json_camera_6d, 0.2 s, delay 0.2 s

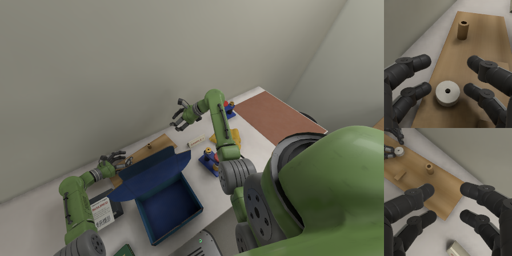R -82 -27 777, -69 35 64, 20 -75 63, 28, tips 18 -22 147, 18 22 146, -18 22 147, -18 -22 147. L -354 164 826, 53 -31 79, 82 45 -37, 40, tips 18 29 146, 18 -27 146, -18 -28 146, -18 28 146. Base. Head -27 50. Camera 1648, 0 -64 -77
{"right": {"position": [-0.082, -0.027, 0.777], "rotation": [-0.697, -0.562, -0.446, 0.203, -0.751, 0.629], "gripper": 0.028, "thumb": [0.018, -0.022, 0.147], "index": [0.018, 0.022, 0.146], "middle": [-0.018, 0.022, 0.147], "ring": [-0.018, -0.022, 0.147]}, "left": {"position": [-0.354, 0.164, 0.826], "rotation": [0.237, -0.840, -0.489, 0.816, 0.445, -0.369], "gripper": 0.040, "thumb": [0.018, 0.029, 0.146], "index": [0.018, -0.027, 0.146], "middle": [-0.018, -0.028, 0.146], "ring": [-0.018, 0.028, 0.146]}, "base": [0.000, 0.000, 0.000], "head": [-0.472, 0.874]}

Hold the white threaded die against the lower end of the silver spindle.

{"right": {"position": [-0.082, -0.027, 0.777], "rotation": [-0.697, -0.561, -0.446, 0.203, -0.751, 0.629], "gripper": 0.028, "thumb": [0.018, -0.023, 0.146], "index": [0.018, 0.022, 0.146], "middle": [-0.018, 0.022, 0.147], "ring": [-0.018, -0.022, 0.147]}, "left": {"position": [-0.354, 0.173, 0.836], "rotation": [0.238, -0.840, -0.487, 0.817, 0.445, -0.367], "gripper": 0.035, "thumb": [0.018, 0.025, 0.146], "index": [0.018, -0.023, 0.146], "middle": [-0.018, -0.024, 0.146], "ring": [-0.018, 0.024, 0.146]}, "base": [0.000, 0.000, 0.000], "head": [-0.472, 0.875]}
